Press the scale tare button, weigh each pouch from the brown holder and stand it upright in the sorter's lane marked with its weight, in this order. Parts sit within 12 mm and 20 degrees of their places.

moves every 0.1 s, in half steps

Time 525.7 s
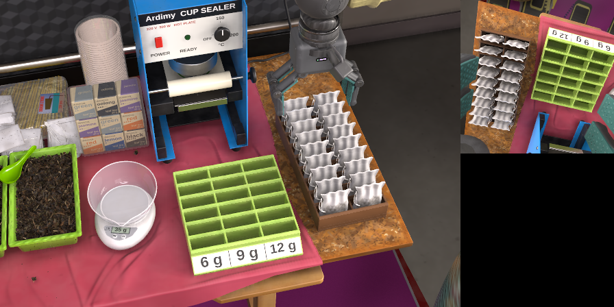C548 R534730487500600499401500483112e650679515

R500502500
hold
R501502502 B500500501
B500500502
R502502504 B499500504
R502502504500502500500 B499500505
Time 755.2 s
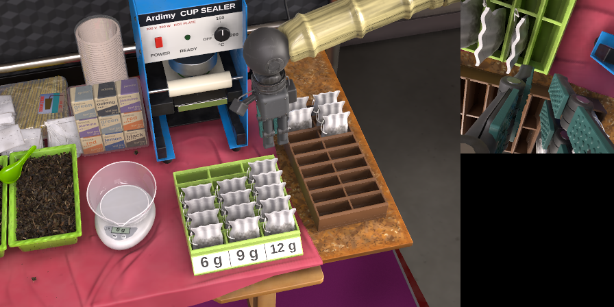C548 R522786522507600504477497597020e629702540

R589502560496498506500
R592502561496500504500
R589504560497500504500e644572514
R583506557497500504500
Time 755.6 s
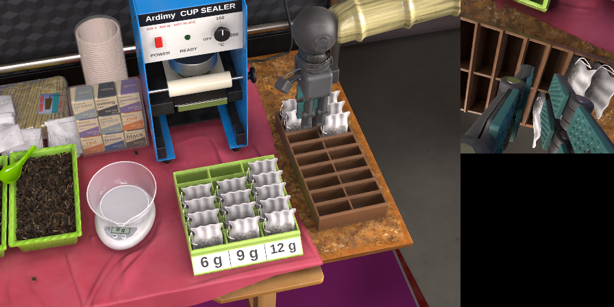C548 R542786534502600502476499597020e656712544

R573512551497500504500
R552518536
R526522520500500500500
R508520507
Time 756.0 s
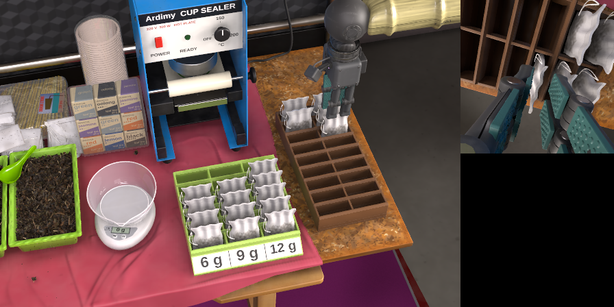C548 R554789542499600500476500597020e671722544

hold
R497504499
hold
hold
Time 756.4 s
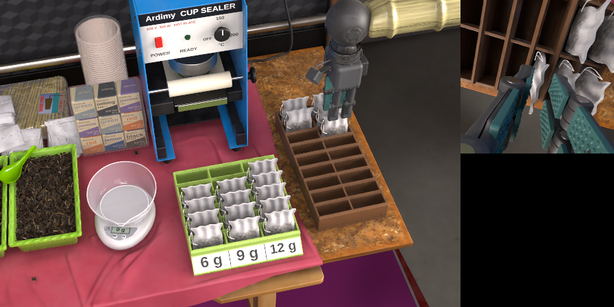C548 R555790542500600500476500597020e671723544

hold
hold
R496500500
hold
hold
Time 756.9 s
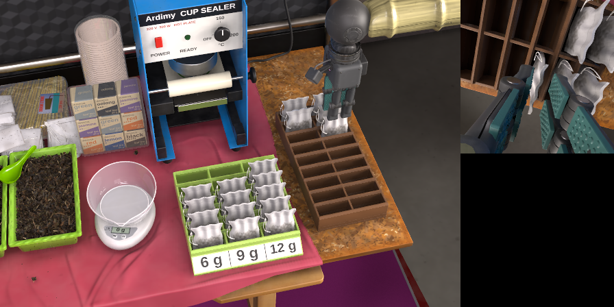C548 R554790542500600500476500597020e671722544

hold
R499514503
R499530503
R499540503
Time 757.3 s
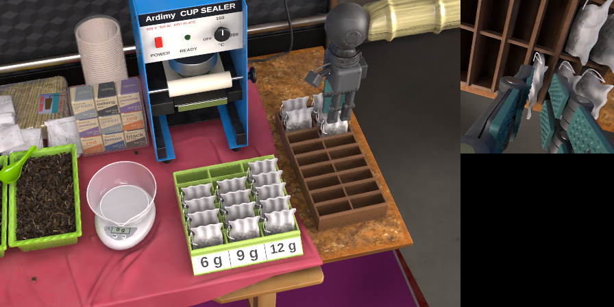C548 R554793543500600500476500597020e671723544

R498540501
R499532498
R499524498
R497514499
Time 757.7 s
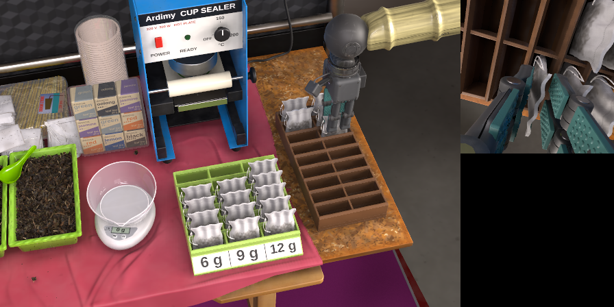C548 R555799543500600500476500597020e671725544

hold
R497502499
R498502501500498500487
hold
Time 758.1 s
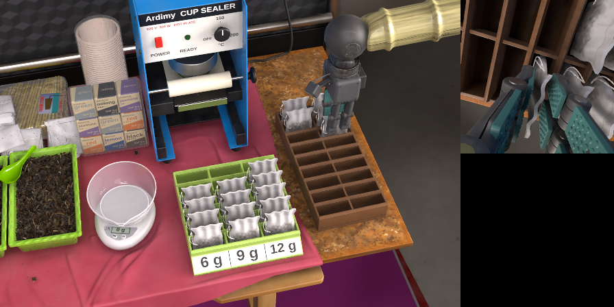C548 R555800543500600500475500597011e671725544

hold
hold
R497500499
R497480499
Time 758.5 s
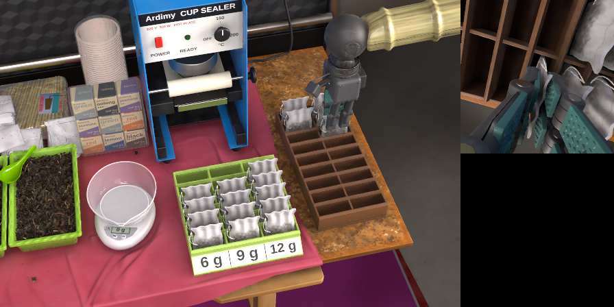C548 R555799543500600500475500597008e671725544

R497456499500500500497
R497434499
R497422499
R497424499
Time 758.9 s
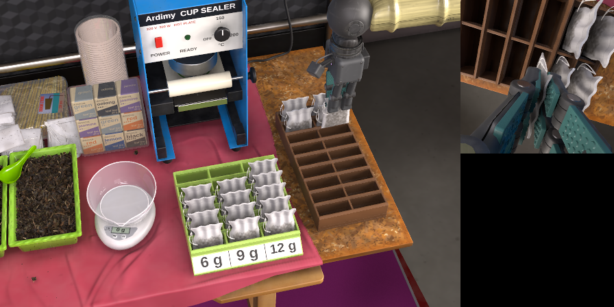C548 R555784543499600500475499597007e672722544

R494432496499502498500
R480448488
R461462472500504500500
R439476455500506500500
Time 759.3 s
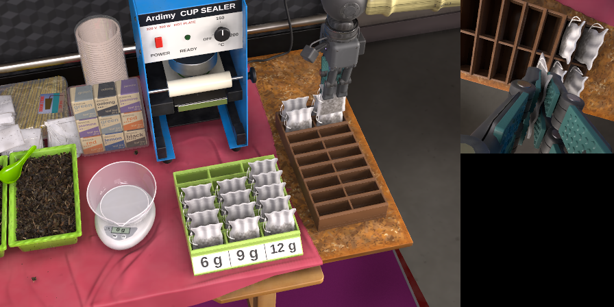C548 R549773539499600500477500597006e668715543

R421488441500506500500e445466499
R411498435499508498500e434466498
R407502435500508500500
R404500439500508500500
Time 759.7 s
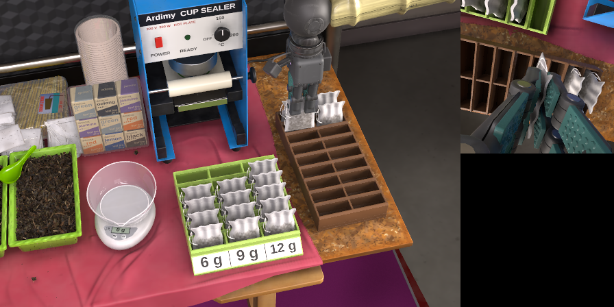C548 R531772525500600500483500598006e648704542

R400502443501508502500
R395502452501510502500
R392502460498510501500
R391502466498508501500
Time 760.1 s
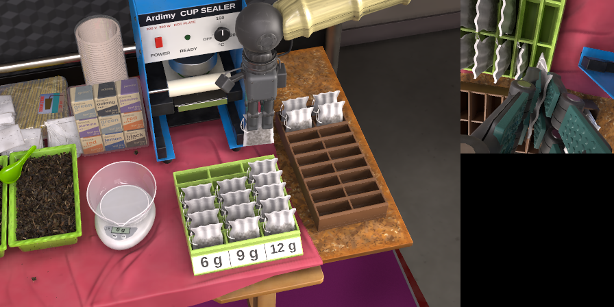C548 R509772516501600500489500599006e625696537

R390504468501508502500
R390504468501508502500
R391502470501508502500
R391502470501508502500
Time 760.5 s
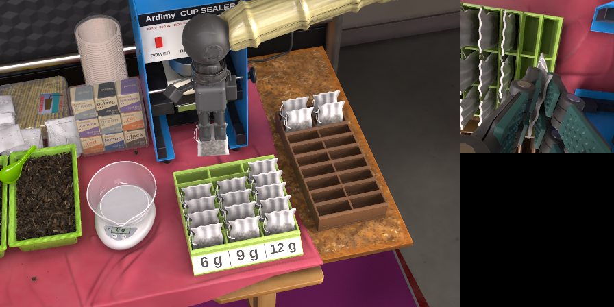C548 R486772509501600500495500600006e601693529

R391504470501508502500
R391504470499510503500
R389502471501510502500
R393504471501508502500
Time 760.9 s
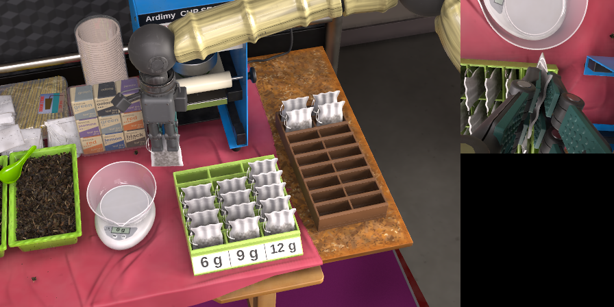C548 R463772502500600500502500600006e579694519

R399508473501508502500
R410514478501508502500
R426522482
R444532488501504502500
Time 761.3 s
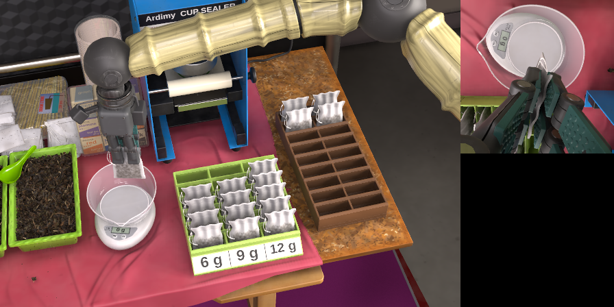C548 R446775497500600500506500600006e562699508

R463536494
R481532498
R495524503
R500512504
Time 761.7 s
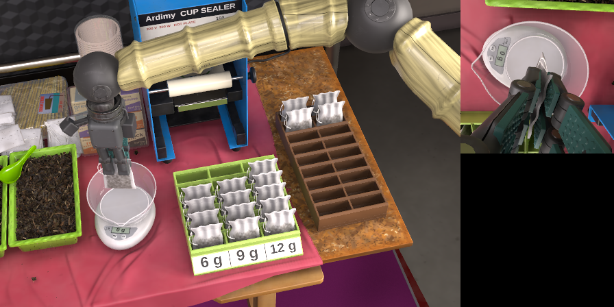C548 R442781496500600500507500600006e558703506

R502504504
hold
hold
hold
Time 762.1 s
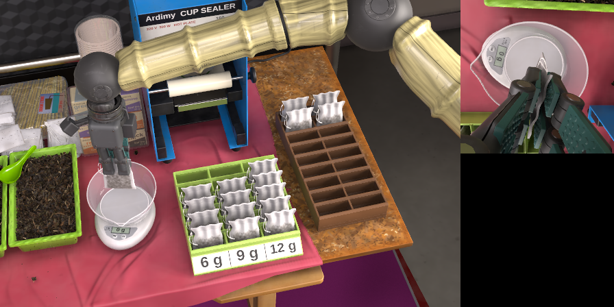C548 R442781496500600500507500600006e560702508

R504502503
R504502503
R503502501
hold
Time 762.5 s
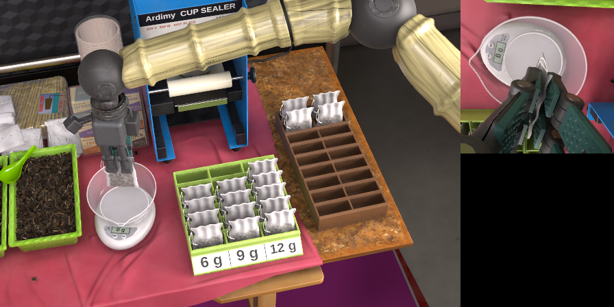C548 R444780497499600500507500600006e561702509

hold
hold
hold
R491524496
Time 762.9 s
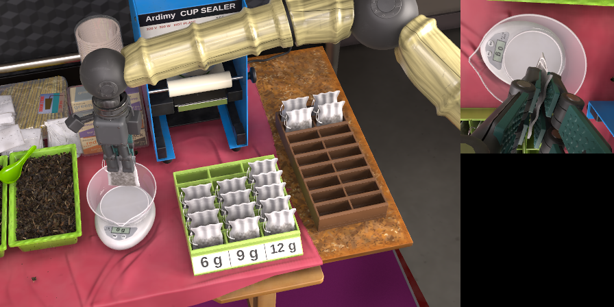C548 R444780497499600500507500600006e559703508

R491540496
R492552497
R496550500
R499538503
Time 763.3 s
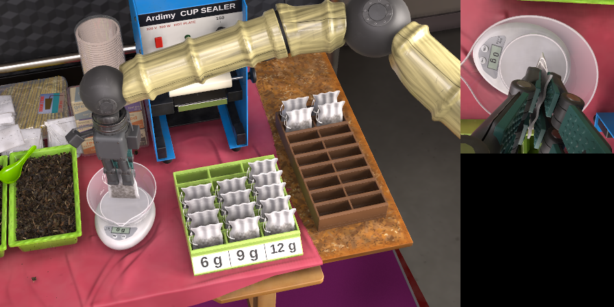C548 R443790497500600500507500600006e557707508

R501526502
R501514502
R501506502500498500520
hold
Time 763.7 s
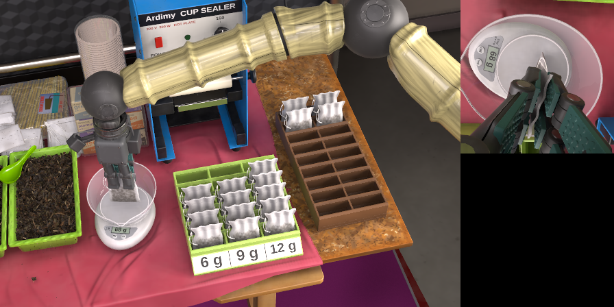C548 R443792497500600500506500600013e558708509

hold
hold
hold
hold
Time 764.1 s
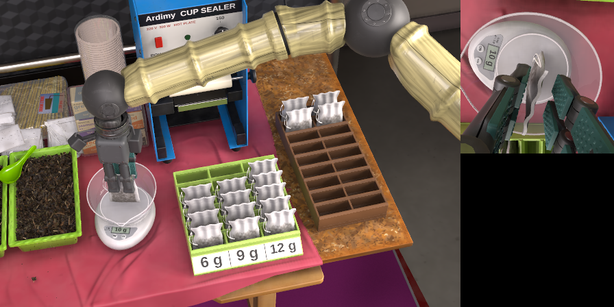C548 R444792497500600500506500600026e559707509

hold
hold
hold
hold
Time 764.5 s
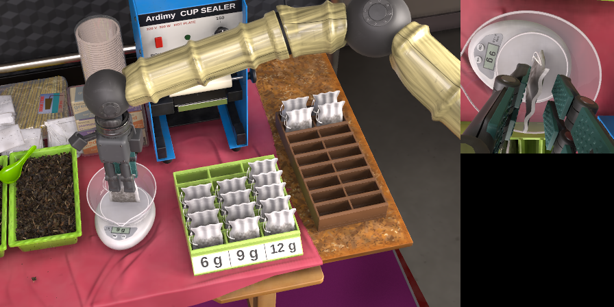C548 R444792497499600500506500600026e558708509

hold
hold
hold
hold
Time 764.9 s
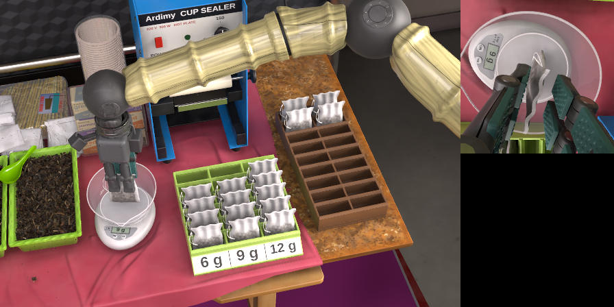C548 R444792497500600500506500600026e557708508

R494508496
R492508497
R493508499
hold
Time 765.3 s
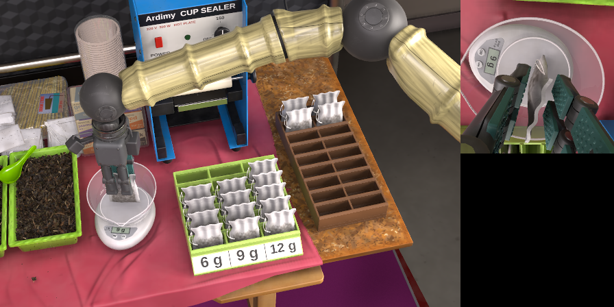C548 R442793497500600500506500600026e556709508

hold
hold
R497502499500500500480
hold
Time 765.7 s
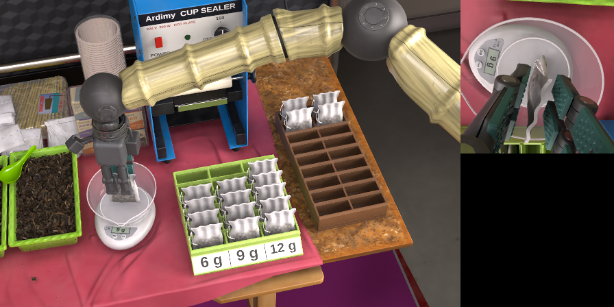C548 R442793496500600500506500600022e557709508

hold
hold
R498504501
hold
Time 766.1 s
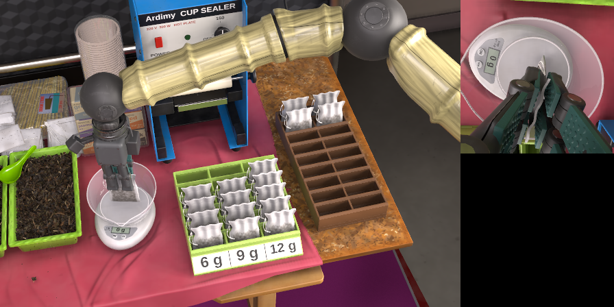C548 R443793497500600500506500600008e557709508

R497498499
R497480499500500500497
R500458500
R509440500
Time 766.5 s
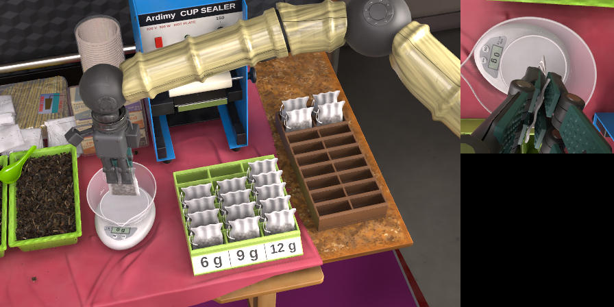C548 R443786497499600500506500600007e558706508

R521436503500496500500
R545446509499492498500
R568464515499490498500
R589482520500488500500
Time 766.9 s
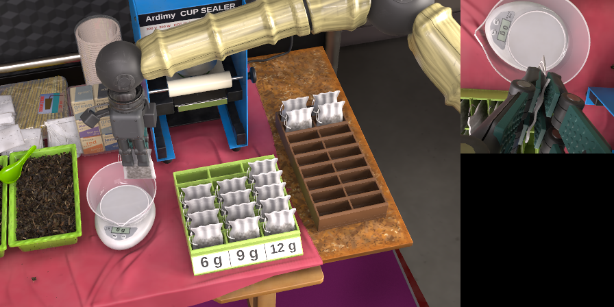C548 R454776498500600500500500600007e568699513

R600494521500484500500
R605500521499484498500
R603504522499484498500
R600504521499484498500
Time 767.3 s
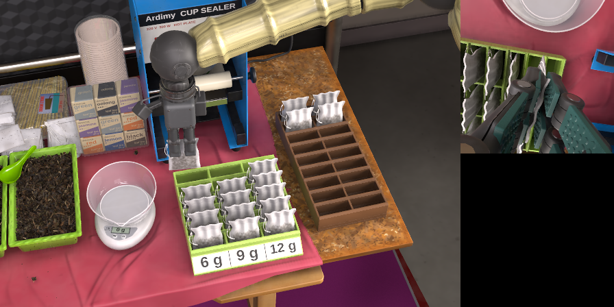C548 R477775503498600500488500599007e588695524

R591506516501486497500
R573510510500488496500
R556508505500488496500
R544506507
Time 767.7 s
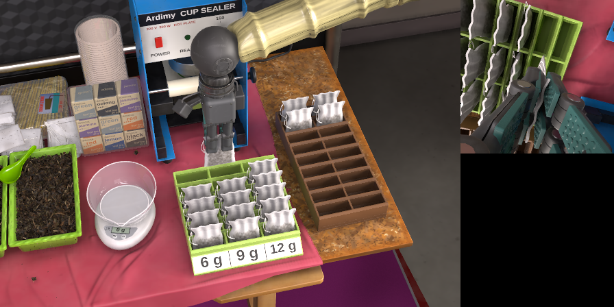C548 R493775505499600500479499598007e604694531

R528504506499496498500
R508504503
hold
hold
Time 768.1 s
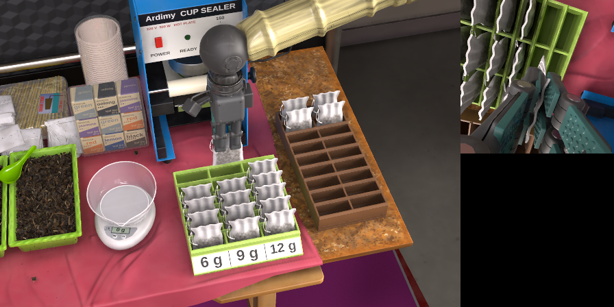C548 R496775506500600500479500598007e607695532

hold
R497502499
hold
R497500499
R500498500
hold
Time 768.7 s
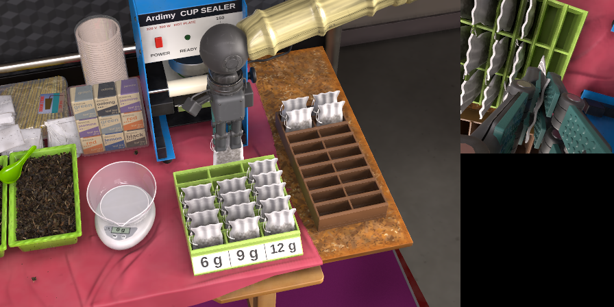C548 R496775506500600500479500598007e608695532

hold
hold
R496522502
R496540502
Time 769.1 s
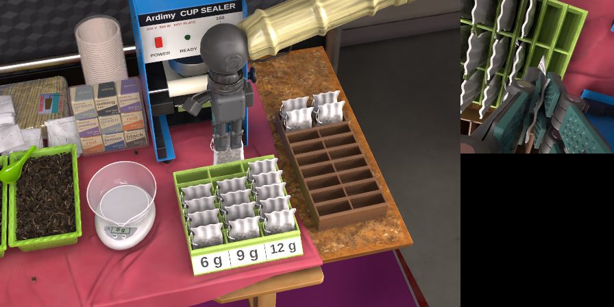C548 R496776506500600500479500598007e607695532

R496560502
R497568499
R497566499
R498558501
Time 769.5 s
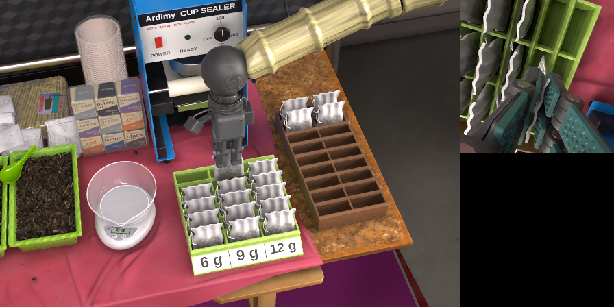C548 R496788506500600500479500598007e605700533

R498554501
R497552499
R497540499
R497528499
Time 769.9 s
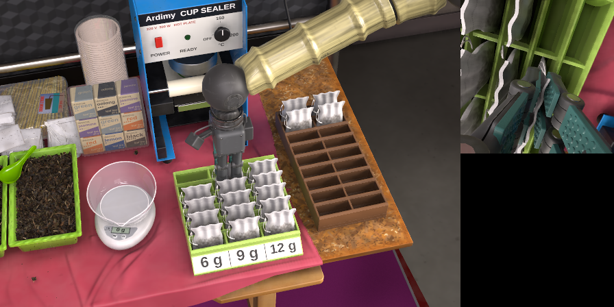C548 R496798506500600500479500598007e603703534

R497516499
hold
hold
R498502501500500500513
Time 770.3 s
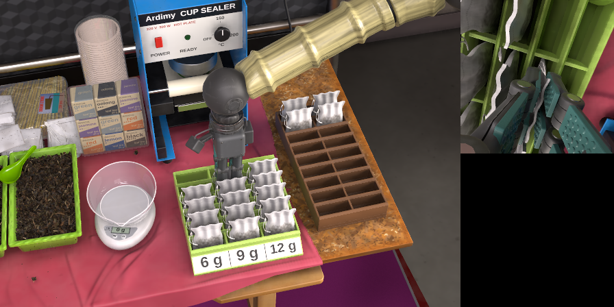C548 R496800506500600500479500598007e603704535

hold
hold
hold
R497500499
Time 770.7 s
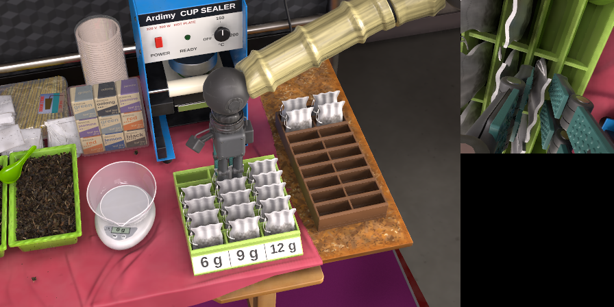C548 R496800506500600500479500598020e603704535

R497482499e532498511
R497464499
R501450502
R507446505
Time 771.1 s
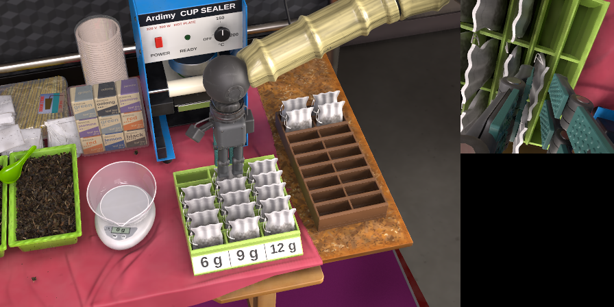C548 R497791507499600500479500598020e605702535

R524458517500500504500
R544472529499498507500
R566488543498498510500
R579498550496498511500
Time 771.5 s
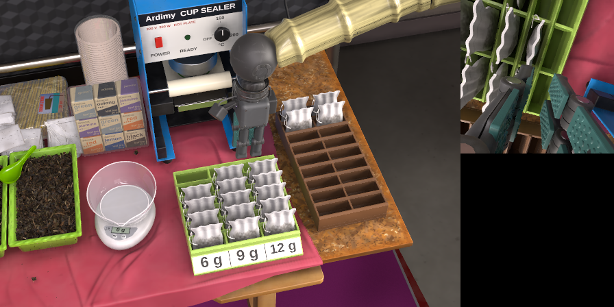C548 R508785514493600499478499597020e620701538

R583504554495498512500
R584504556496498513500
R582504559497500513500
R575504565497500513500
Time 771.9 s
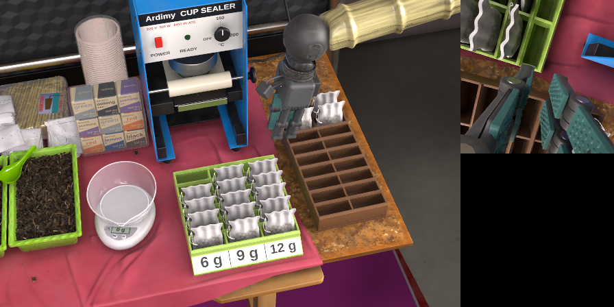C548 R526785526482598496477500597020e647711544

R556504575496498511500
R539506581496498511500
R518508576498498510500
R505514563499500507500
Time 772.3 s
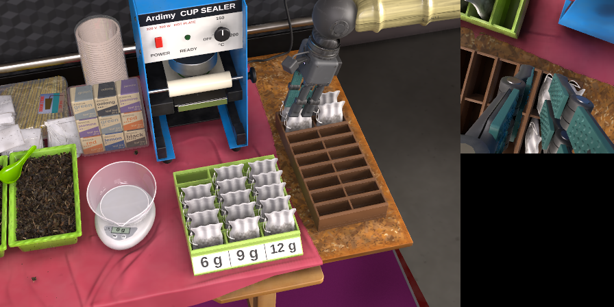C548 R534786542474596493475500597020e665721545

R498520539
R498522519501500502500
R498516505
hold
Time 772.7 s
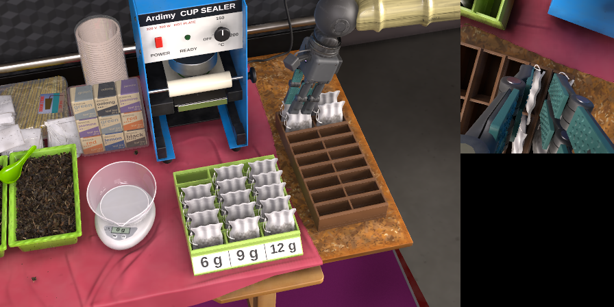C548 R534790546473596493475500597020e666723545

hold
R496502497
R497504499
R501512502
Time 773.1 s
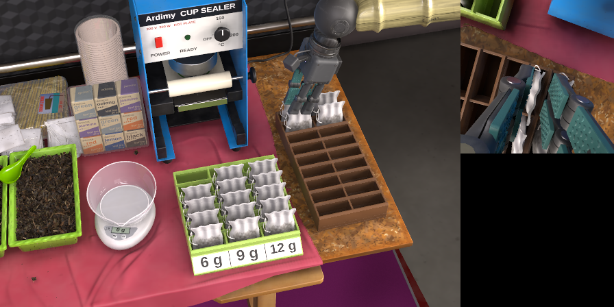C548 R534790546473596494476500597020e666723545

R504524503500502500500
R504534503
R500538500e525530501
R497532499
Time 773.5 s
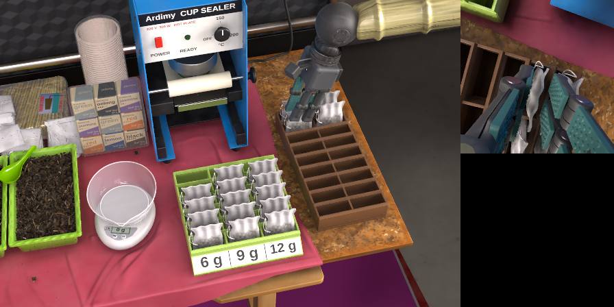C548 R535796546473596494476500597020e667726545

R497522499
R497512499
R498508501
hold
